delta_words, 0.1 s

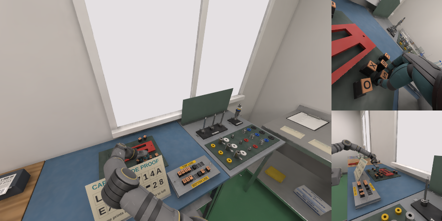R -133 698 519, 14 99 6, 91 -15 39, 9, tips 12 23 104, 13 52 105, 5 37 57. Base. Head -26 31. Camera 742, 0 52 85, 100 0 0

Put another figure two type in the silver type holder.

R right 1 up 32 tipaway 0 close 9t501516495i503485494m500500498 B500500500
